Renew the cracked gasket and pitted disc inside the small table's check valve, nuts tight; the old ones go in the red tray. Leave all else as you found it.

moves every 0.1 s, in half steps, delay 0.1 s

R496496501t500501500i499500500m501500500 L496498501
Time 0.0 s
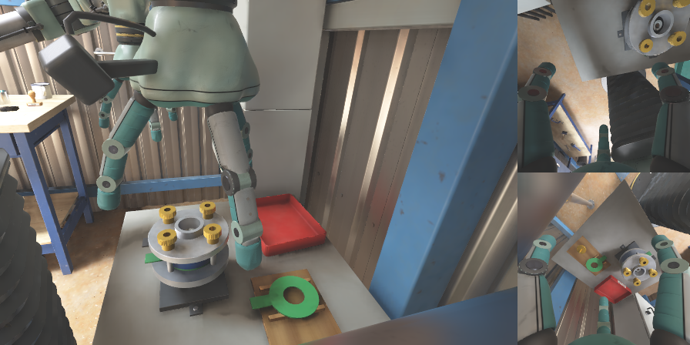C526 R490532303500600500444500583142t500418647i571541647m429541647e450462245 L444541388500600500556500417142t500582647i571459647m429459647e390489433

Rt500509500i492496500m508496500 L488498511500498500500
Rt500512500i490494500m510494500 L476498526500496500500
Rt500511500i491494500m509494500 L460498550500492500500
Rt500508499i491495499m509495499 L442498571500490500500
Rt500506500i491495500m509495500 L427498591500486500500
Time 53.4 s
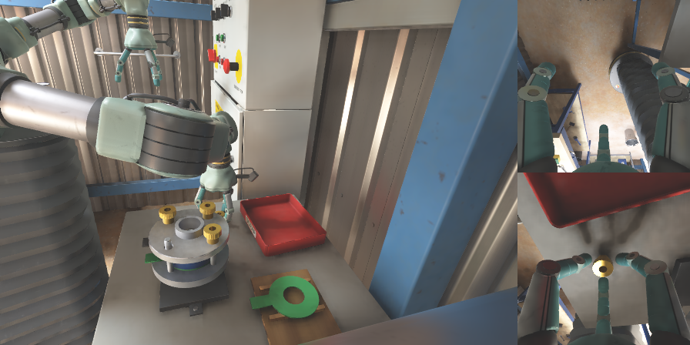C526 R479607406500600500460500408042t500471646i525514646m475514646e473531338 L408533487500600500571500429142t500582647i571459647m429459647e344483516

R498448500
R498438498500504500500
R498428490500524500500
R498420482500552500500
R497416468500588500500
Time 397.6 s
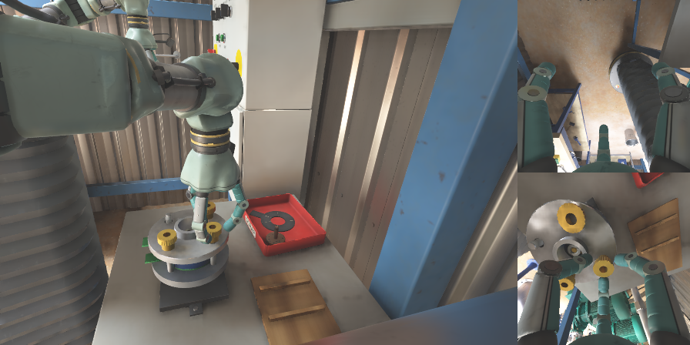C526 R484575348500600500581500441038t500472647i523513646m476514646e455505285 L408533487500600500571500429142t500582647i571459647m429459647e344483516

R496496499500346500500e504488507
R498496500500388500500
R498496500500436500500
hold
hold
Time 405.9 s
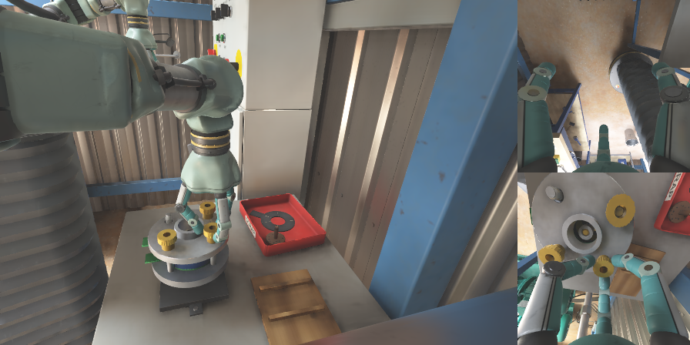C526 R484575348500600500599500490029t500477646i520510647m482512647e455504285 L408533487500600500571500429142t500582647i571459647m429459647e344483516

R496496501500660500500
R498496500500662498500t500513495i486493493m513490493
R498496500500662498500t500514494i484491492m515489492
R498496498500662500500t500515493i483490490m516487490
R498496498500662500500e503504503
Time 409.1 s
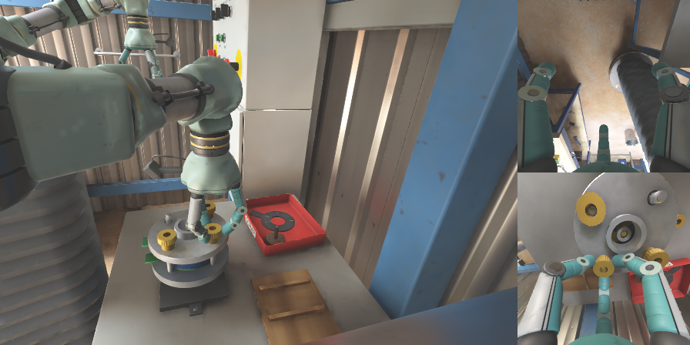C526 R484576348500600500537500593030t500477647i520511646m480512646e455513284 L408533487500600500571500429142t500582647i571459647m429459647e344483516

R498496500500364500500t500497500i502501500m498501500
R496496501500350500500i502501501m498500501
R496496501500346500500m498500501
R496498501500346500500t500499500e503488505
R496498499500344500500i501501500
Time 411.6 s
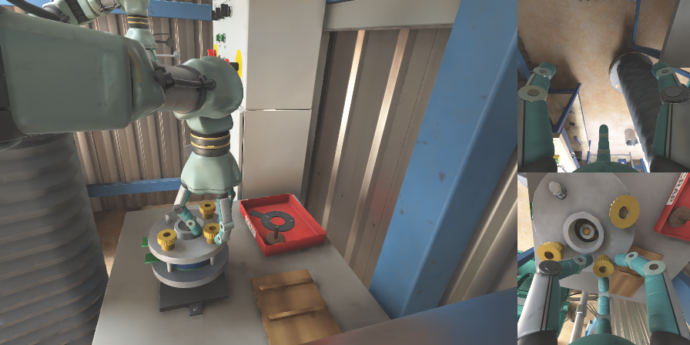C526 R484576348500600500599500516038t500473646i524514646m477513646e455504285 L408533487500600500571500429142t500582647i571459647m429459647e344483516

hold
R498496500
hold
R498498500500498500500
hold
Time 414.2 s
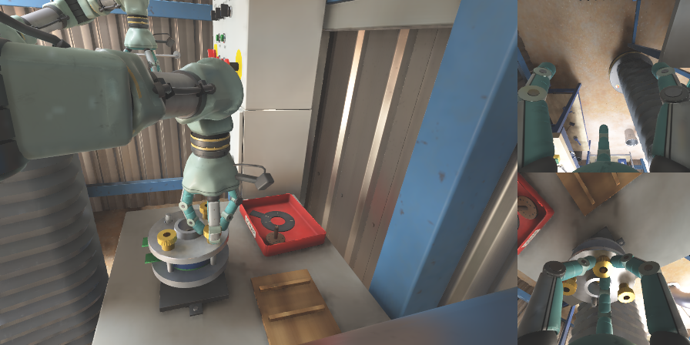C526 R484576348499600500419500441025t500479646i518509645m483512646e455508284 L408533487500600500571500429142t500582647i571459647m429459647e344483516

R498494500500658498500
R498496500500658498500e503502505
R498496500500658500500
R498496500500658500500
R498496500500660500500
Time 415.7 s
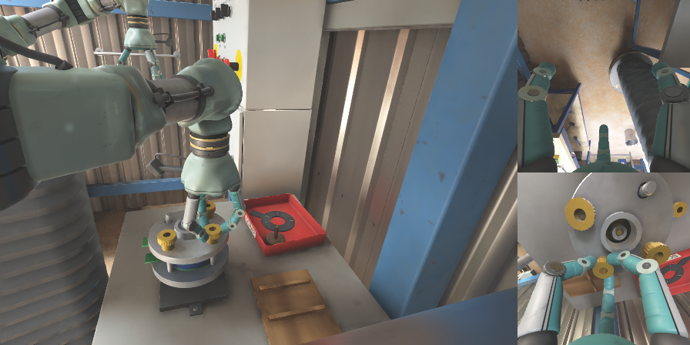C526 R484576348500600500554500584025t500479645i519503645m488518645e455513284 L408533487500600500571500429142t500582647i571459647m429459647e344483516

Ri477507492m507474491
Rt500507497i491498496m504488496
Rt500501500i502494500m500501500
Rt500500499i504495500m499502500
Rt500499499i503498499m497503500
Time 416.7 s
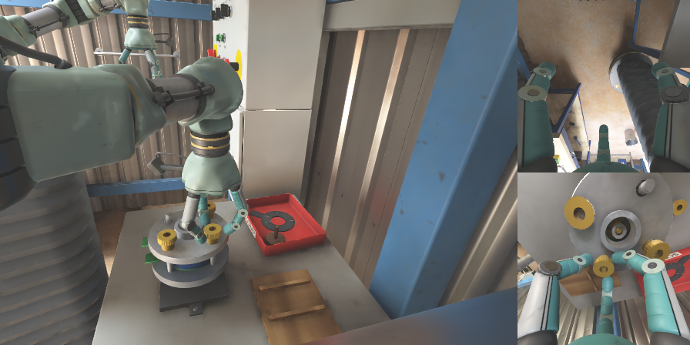C526 R484576348500600500555500584038t500472646i525510646m479518646e455512284 L408533487500600500571500429142t500582647i571459647m429459647e344483516

Rm497498500
R498492500t500499500i500502500m498499500
R498486500
R498476500
R496464501
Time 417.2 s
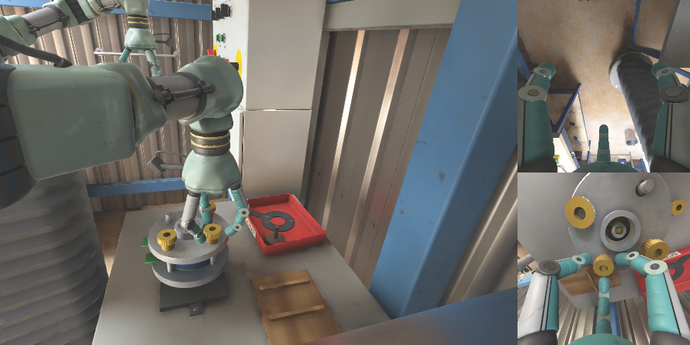C526 R484575348500600500555500584041t500471646i525514646m475515646e455512284 L408533487500600500571500429142t500582647i571459647m429459647e344483516

R496452501
R496442501
R495442507500488500500
R490450519500466500500
R482468539500434500500
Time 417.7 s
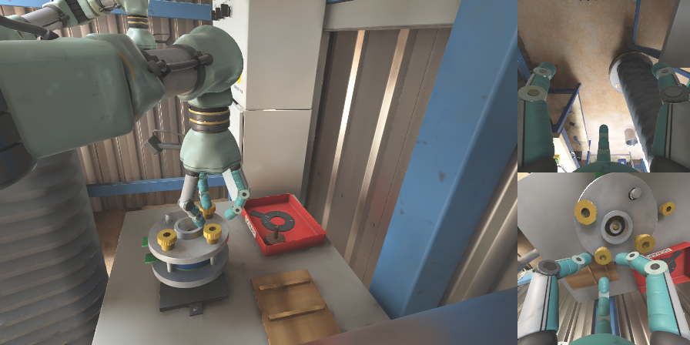C526 R484566349500600500552500585042t500471646i525514646m475515646e455510284 L408533487500600500571500429142t500582647i571459647m429459647e344483516

R475488556500404500500e530484543
R470504568500382500500e533480550
R467512573500370500500e537486559
R465516575500366500500e536486562
R465516575500366500500
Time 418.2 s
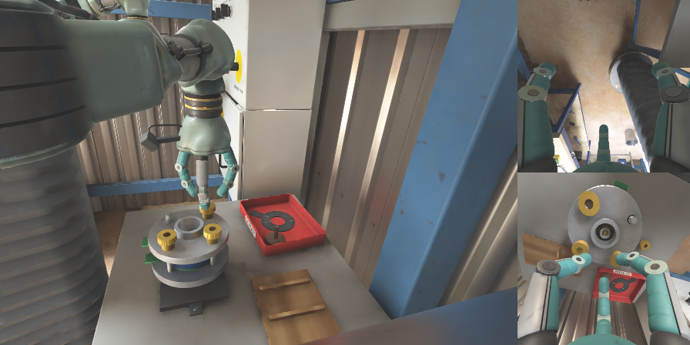C526 R480565360500600500484500599042t500471646i525514646m475515646e460507291 L408533487500600500571500429142t500582647i571459647m429459647e344483516

R467520575500366500500
R467518575502366500500
R467522573502366500500
R468530570500366500500
R469536566500366500500
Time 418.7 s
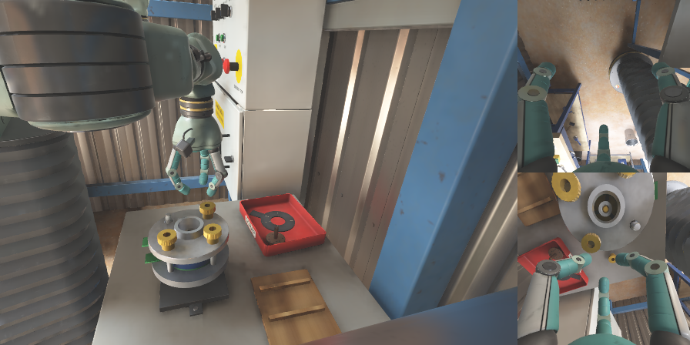C526 R473569375500600500411500546042t500471646i525514646m475515646e467505304 L408533487500600500571500429142t500582647i571459647m429459647e344483516

R473542563500366500500
R475550556502366500500e521502569
R478558550502364500500
R479564543502366500500
R481572537500366500500
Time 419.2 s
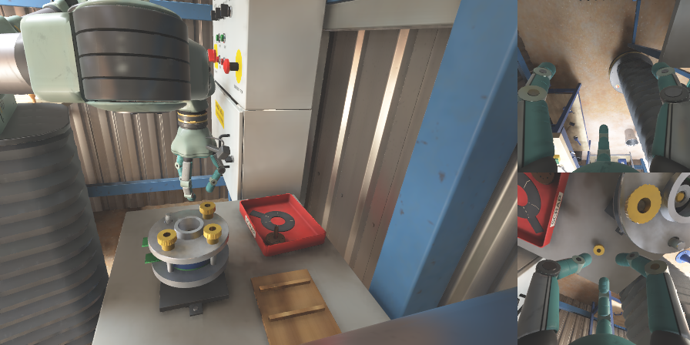C526 R469579388500600500411500455042t500471646i525514646m475515646e472505318 L408533487500600500571500429142t500582647i571459647m429459647e344483516

R484578530500384500500
R489586523500412500500
R491584514502446500500
R495572505502472500500
R496550501
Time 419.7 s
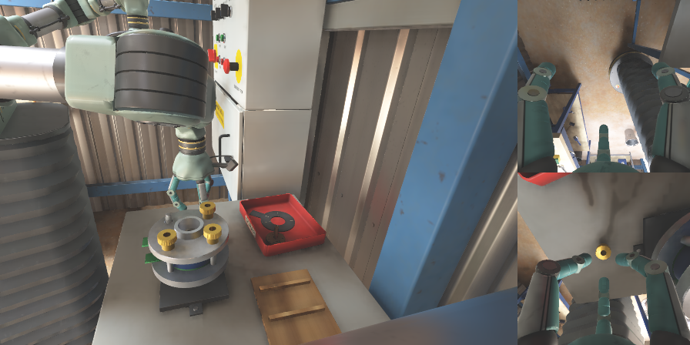C526 R466596393500600500457500410042t500471646i525514646m475515646e474511327 L408533487500600500571500429142t500582647i571459647m429459647e344483516

hold
R498510498
hold
hold
hold
hold
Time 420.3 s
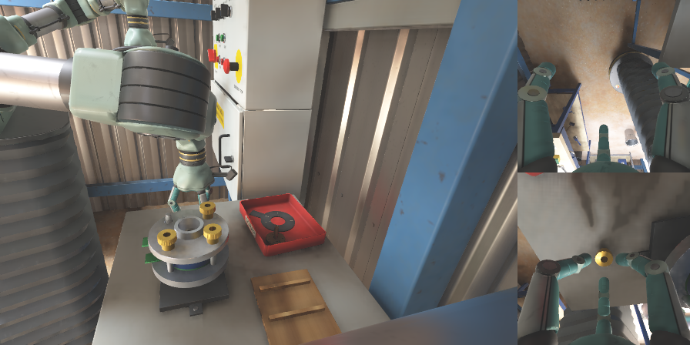C526 R466601393500600500460500408042t500471646i525514646m475515646e474515328 L408533487500600500571500429142t500582647i571459647m429459647e344483516

R498512498
R500526498
R500536498
R500536498
R498526498
hold
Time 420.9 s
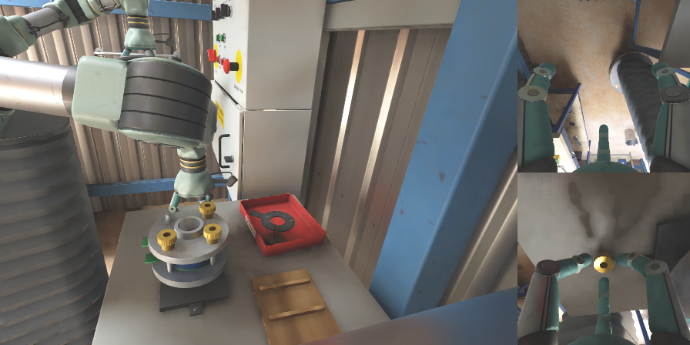C526 R467606393500600500460500408042t500471646i525514646m475515646e474518329 L408533487500600500571500429142t500582647i571459647m429459647e344483516

hold
hold
hold
Rt500507500i494496500m507496500
Rt500501500i499499500m502499500
Rt500506498i492496497m508495497
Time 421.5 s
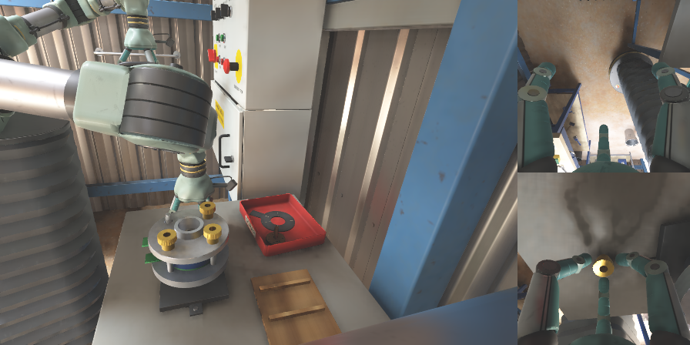C526 R466608393500600500460500408040t500472646i524514646m476514646e474519329 L408533487500600500571500429142t500582647i571459647m429459647e344483516

Rt500504500i496498500m504497500
Rt500503501i498499501m503498501
Rt500499500i500500501m500500501
Rt500504498i492495496m508495496
Rt500510495i485491492m514492492
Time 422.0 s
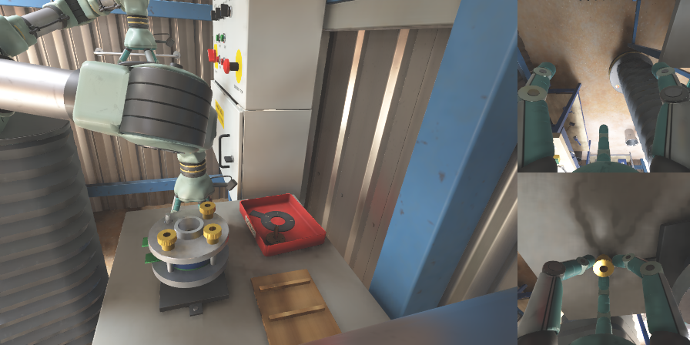C526 R466608393500600500460500408030t500476647i520512647m481511647e474519329 L408533487500600500571500429142t500582647i571459647m429459647e344483516

R500496500t500508496i489494494m511494494
R500488500i491495495m509495495
R498480500
R498474498
R498476498i491494496
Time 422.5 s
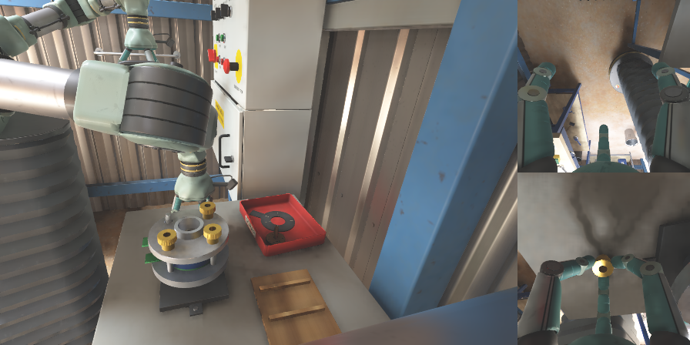C526 R467607393500600500460500408027t500477645i518511645m482510645e474519329 L408533487500600500571500429142t500582647i571459647m429459647e344483516

R498482498t500508497i490494495m510495495
Rt500510496i488492494m512494494
Rt500511496i487491493m514493493
Rt500512495i486491492
hold
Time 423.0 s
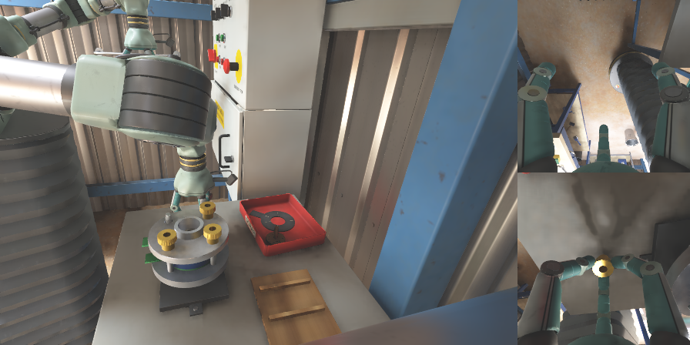C526 R467604393500600500460500408026t500477645i518510645m483510645e474517329 L408533487500600500571500429142t500582647i571459647m429459647e344483516

hold
R498490498
R498482498
R498470498
R498462498
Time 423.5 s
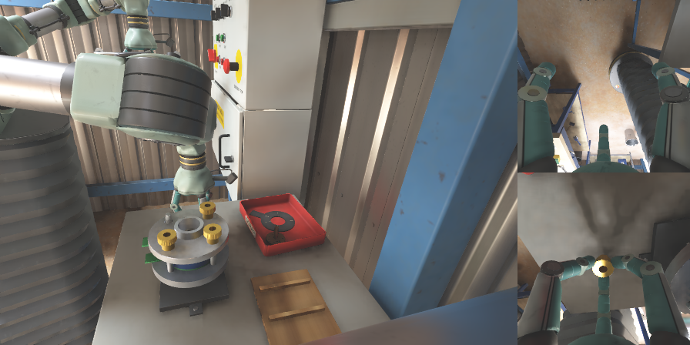C526 R467603393500600500460500408026t500477645i518510645m483510645e474517328 L408533487500600500571500429142t500582647i571459647m429459647e344483516

R498452498
R498446498
R498442500e500460498
R498442498500498500500
R498440492500480500500
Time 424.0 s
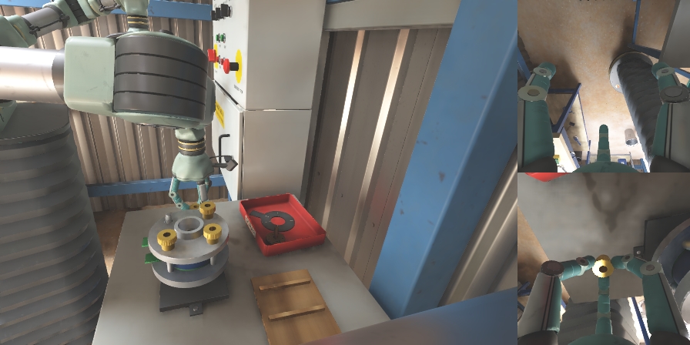C526 R467593393500600500460500408026t500477645i518510645m483510645e474511327 L408533487500600500571500429142t500582647i571459647m429459647e344483516

R497438484498458500500
R494440473498422500500
R490442463500394500500
R488446455500374500500
R488448454500366500500
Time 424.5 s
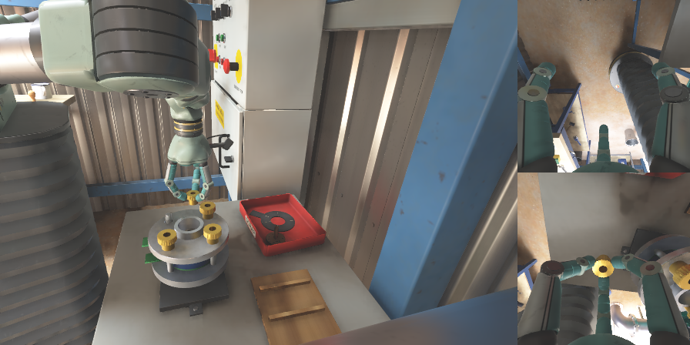C526 R466582389500600500502500400026t500477645i518510645m483510645e473502323 L408533487500600500571500429142t500582647i571459647m429459647e344482517

R487450452500364500500
R489454451500362500500i486490493m514492493
R489460449500362500500
R488466445500362500500
R485472440498362500500
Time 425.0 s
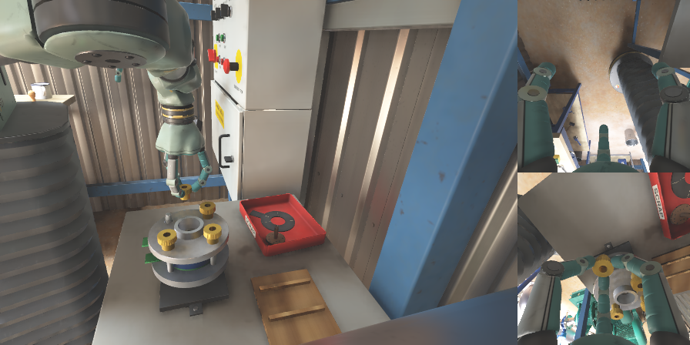C526 R464573379500600500582500443026t500477645i518510645m483510645e468493313 L408533487500600500571500429142t500582647i571459647m429459647e344482517

R485476438498362500500e473494440
R484480436500360500500e471516433
R486484435500362500500
R487484441500376500500
R489486451498396500500
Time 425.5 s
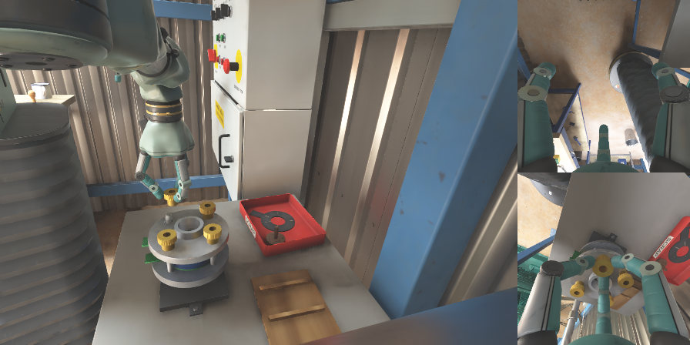C526 R461569366500600501594500535026t500477645i518510645m483510645e462493299 L408533487500600500571500429142t500582647i571459647m429459647e344483516

R491490469498430500500
hold
R497496495500484500500
R498496498
hold
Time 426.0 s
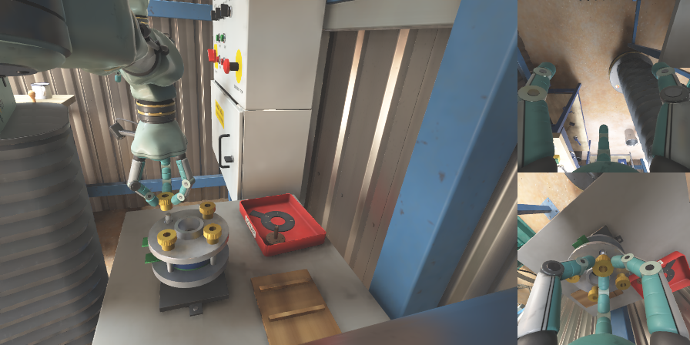C526 R460568361500600500573500568026t500477645i518510645m483510645e459494293 L408533487500600500571500429142t500582647i571459647m429459647e344483516

hold
hold
R498504500
R498512500
R498520500
R498524500
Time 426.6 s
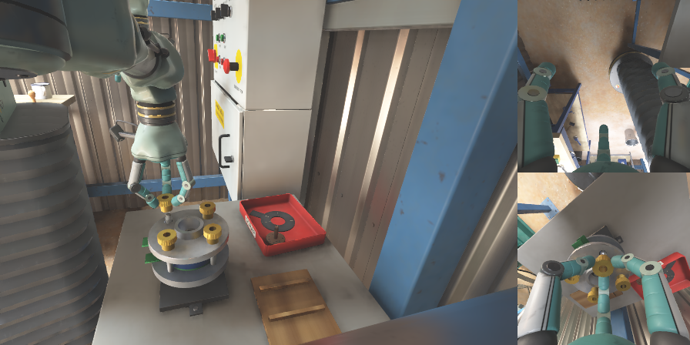C526 R460569361500600500573500568026t500477645i518510645m483510645e459494293 L408533487500600500571500429142t500582647i571459647m429459647e344483516

R498526498
R498524498
R498516498
Ri486489491m513492493
hold
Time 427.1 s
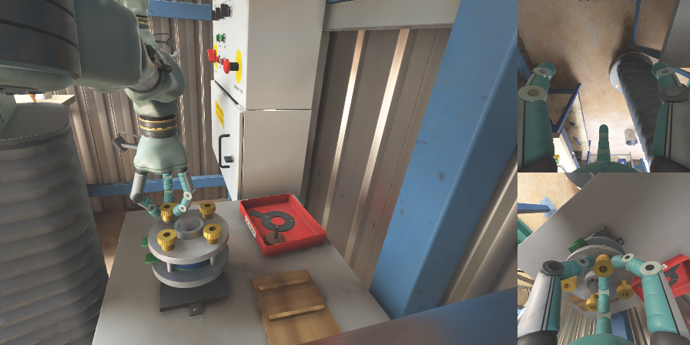C526 R461574361500600500573500568026t500478645i518510645m483510645e460497293 L408533487500600500571500429142t500582647i571459647m429459647e344483516

hold
R496500499500548500500e504520499
R496500499500594500500
R496500499500632500500i486491493m513491493
R496498499500648500500
R496498499500652500500
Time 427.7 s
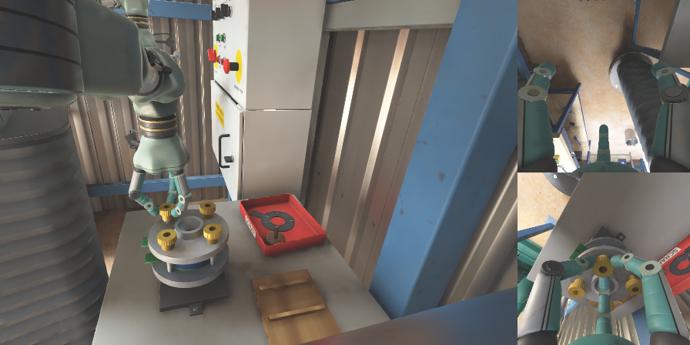C526 R461574361500600500593500536026t500478645i518509644m483511645e460500293 L408533487500600500571500429142t500582647i571459647m429459647e344483516

R496498501500654500500
R496500501500654500500e503514503
R496498501500654500500m512489492
R496498501500654500500
R497498503500654500500
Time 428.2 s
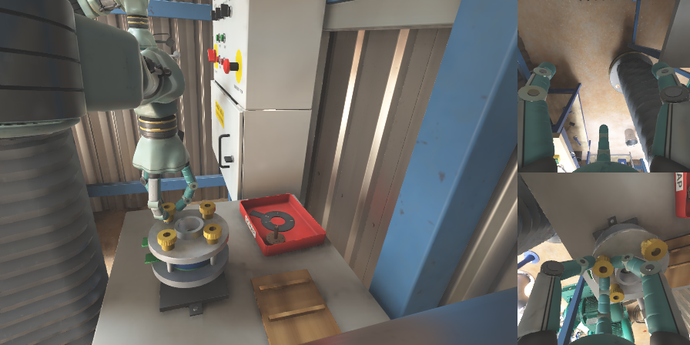C526 R460575361500600500577500437026t500478645i518510645m483511645e460503292 L408533487500600500571500429142t500582647i571459647m429459647e344483516

R497498503500654500500
R497498503500654500500
R498498502500654500500e503510503
R498498502500654500500
R498498502500654498500
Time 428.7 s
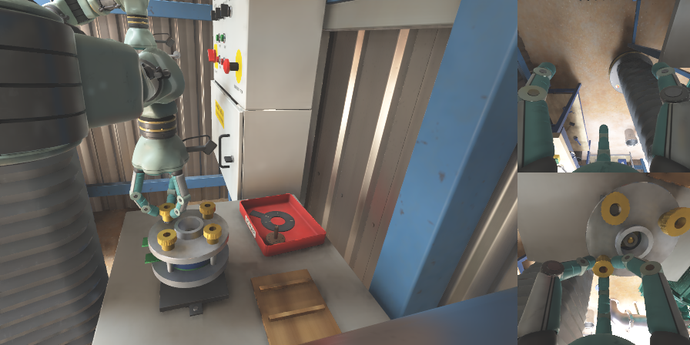C526 R460575361500600500483500402026t500478645i518510645m482510645e460507291 L408533487500600500571500429142t500582647i571459647m429459647e344483516

R498498502500654498500
R498498502500654500500
R498498502500654500500
R500498500500654500500e502514502
R500498500500654500500 Le504506501
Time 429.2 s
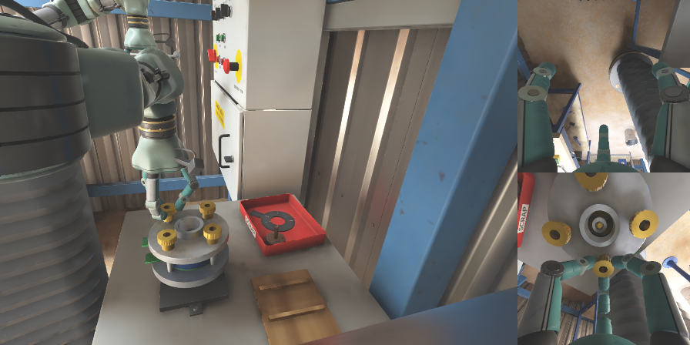C526 R460575361500600500406500467026t500478645i518510645m483510644e460510291 L408533487500600500571500429142t500582647i571459647m429459647e344483516

R500498500500654500500e501510506
R500498500500654500500
R498496500500654500500
R498496498500654500500
R498498498500654500500
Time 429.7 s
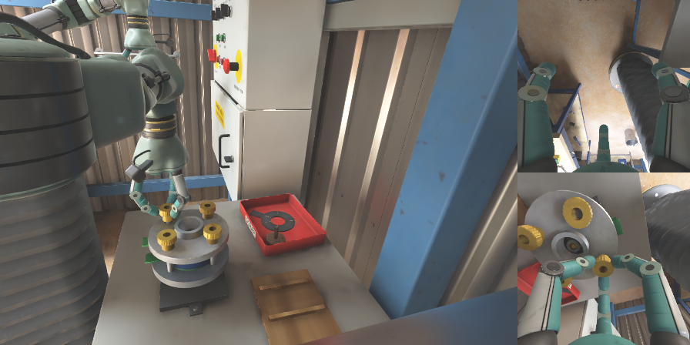C526 R460575362500600500425500567026t500478645i518510645m483510644e460512291 L408533487500600500571500429142t500582647i571459647m429459647e344484517

R498498498500646500500
R498496498500606500500e502504502
R498496498500560500500
hold
hold
